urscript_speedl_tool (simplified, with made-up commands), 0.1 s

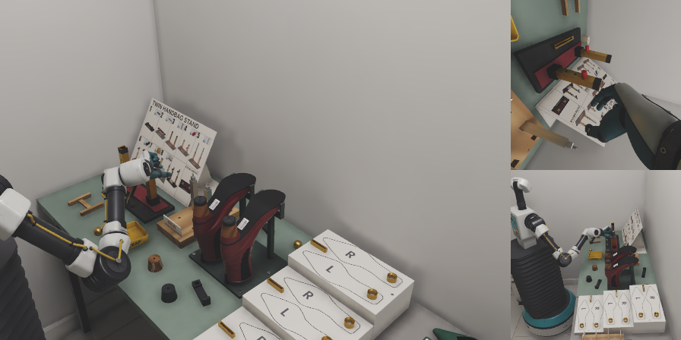R -311 875 1421, 61 50 61, -71 1 70, 37, tips 15 21 125, 24 73 125, 6 73 125, -10 40 66, -22 39 60. Base. Camera 1076, 0 52 85, 100 0 0

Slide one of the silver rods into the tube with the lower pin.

speedl(in_tool([-0.146, -0.113, 0.107, 0.05, 0.37, 0.08]), a=5)
rq_move(156)
set_thumb([0.000, 0.000, 0.000])
set_index([0.000, 0.000, 0.000])
set_middle([0.000, 0.000, 0.000])
set_ring([0.000, 0.000, 0.000])
set_little([0.000, 0.000, 0.000])
set_base([0.000, 0.000, 0.00])
